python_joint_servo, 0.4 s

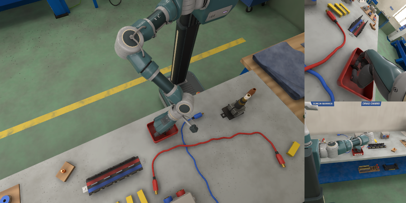R joints 92 69 -122 99 -127 82 -50, 468 -455 820, 0 0 -100, 5 -100 0, 4, tips 18 33 107, 19 59 108, 6 44 65, -10 42 57, -22 41 52. Torso joints 681. Base. Camera 667 -576 1608, -43 16 -89, 41 91 -3
arm.servo_j([1.613, 1.198, -2.135, 1.735, -2.216, 1.430, -0.875])
arm.gripper.move(0.004)
arm.move_thumb(0.018, 0.033, 0.107)
arm.move_index(0.019, 0.059, 0.108)
arm.move_middle(0.006, 0.044, 0.065)
arm.move_ring(-0.010, 0.042, 0.057)
arm.move_little(-0.022, 0.041, 0.052)
torso.move(0.681)
base.move(0.000, 0.000, 0.000)

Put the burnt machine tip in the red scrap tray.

arm.servo_j([1.612, 1.196, -2.136, 1.734, -2.215, 1.428, -0.874])
arm.gripper.move(0.009)
arm.move_thumb(0.018, 0.030, 0.107)
arm.move_index(0.019, 0.062, 0.108)
arm.move_middle(0.006, 0.045, 0.065)
arm.move_ring(-0.010, 0.043, 0.057)
arm.move_little(-0.021, 0.040, 0.053)
